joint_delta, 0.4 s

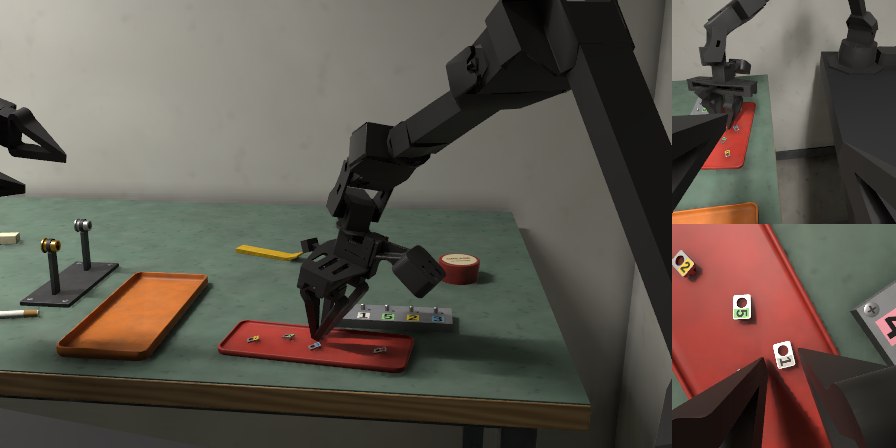R joints 41 36 80 13 53 133, 442 -93 18, 3 27 -96, 99 -16 -1, 19. L joints 30 -16 137 91 51 49, 278 160 225, 8 -94 -32, -96 1 -26, 66. Camera -342 -360 384, 92 29 -27, 31 -95 0

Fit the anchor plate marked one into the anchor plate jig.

R500503492500505501500
